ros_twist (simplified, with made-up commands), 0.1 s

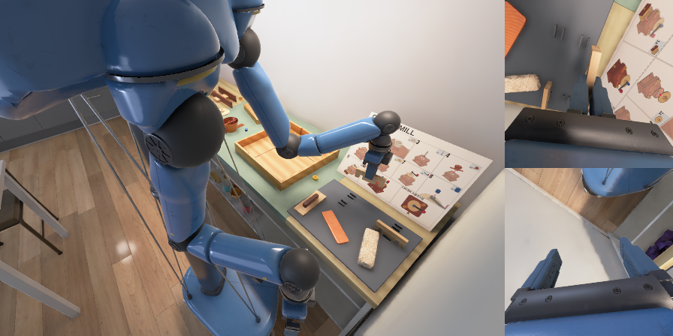R 269 -283 100, 0 0 -100, 0 100 0, 94. L 550 193 149, 8 1 -100, 58 82 5, 10. Base. Camera 228 -481 753, -14 73 -67, 99 15 -4

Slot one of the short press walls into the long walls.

right_twist: {linear: {x: 0.000, y: 0.000, z: 0.000}, angular: {x: 0.00, y: 0.00, z: 0.00}}
right_gripper: {position: 0.094}
left_twist: {linear: {x: -0.129, y: 0.204, z: 0.002}, angular: {x: 0.03, y: -0.16, z: 0.47}}
left_gripper: {position: 0.000}
cmd_vel: {linear: {x: 0.000, y: 0.000}, angular: {z: 0.00}}
